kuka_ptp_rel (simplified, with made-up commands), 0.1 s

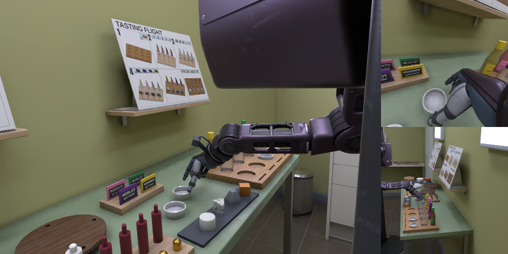R joints 16 35 -45 101 8 -47 84, 487 -90 893, 17 50 -85, 95 -32 0, 50, tips 12 -3 105, 12 82 106, 5 37 62, -8 34 55, -18 33 50. Torso joints 813. Base. Camera -114 217 1178, 87 -47 -18, -48 -87 -4

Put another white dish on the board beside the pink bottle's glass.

PTP_REL {A1 0.16, A2 -0.85, A3 -0.72, A4 -1.64, A5 -1.32, A6 1.20, A7 1.12}
GRIP(50.0)
